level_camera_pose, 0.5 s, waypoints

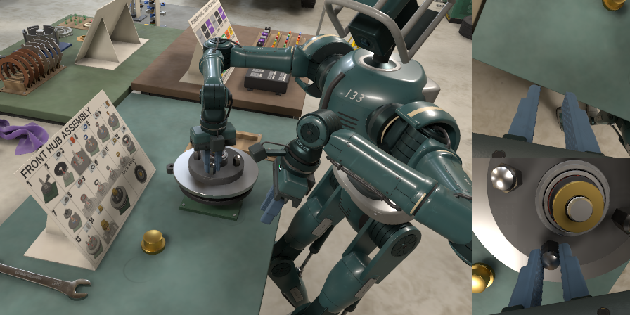R -24 689 941, 0 100 0, 94 0 35, 18. L 96 572 638, -33 94 1, 5 1 100, 25. Base. Camera 845, 3 57 82, 100 -6 0
R494672485500600500594500535018 L524643409467594501505501600025 B500500500

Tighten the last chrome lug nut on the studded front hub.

R494672485501600500594499535028
